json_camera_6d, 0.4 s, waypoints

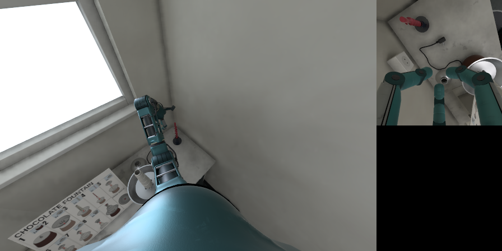R -168 1 759, 2 63 78, -24 76 -61, 27, tips 0 -22 152, 19 11 152, -18 11 152. Base. Head 0 51. Camera 959, 0 -63 -78
{"arm": {"position": [-0.168, 0.001, 0.759], "rotation": [0.971, 0.175, -0.161, -0.237, 0.758, -0.608], "gripper": 0.027, "thumb": [0.000, -0.022, 0.152], "index": [0.019, 0.011, 0.152], "middle": [-0.018, 0.011, 0.152]}, "base": [0.000, 0.000, 0.000], "head": [-0.001, 0.892]}

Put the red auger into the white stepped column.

{"arm": {"position": [-0.168, 0.036, 0.804], "rotation": [0.971, 0.175, -0.161, -0.237, 0.758, -0.607], "gripper": 0.027, "thumb": [0.000, -0.022, 0.152], "index": [0.019, 0.011, 0.152], "middle": [-0.019, 0.011, 0.153]}, "base": [0.000, 0.000, 0.000], "head": [-0.002, 0.892]}
